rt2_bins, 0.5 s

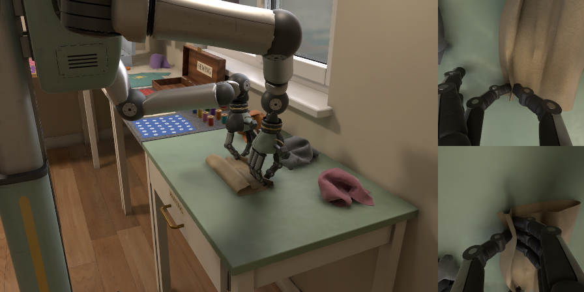R 521 -86 777, -10 1 -100, -100 2 10, 0, tips 0 -7 143, 23 11 146, 0 11 146, -23 9 146. L 528 88 777, -4 -16 -99, -100 0 4, 0, tips 0 11 144, 23 -79 144, 0 -7 144, -23 -88 141. Base. Camera -33 -996 1327, 38 84 -39, 91 -41 -1

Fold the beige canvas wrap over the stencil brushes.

0 128 128 130 128 128 128 255 128 130 128 128 126 127 128 126 128 128 127 127 128 128 130 128 128 128 255 128 128 128 128 128 128 128 128 128 128 128 128 128 128 128
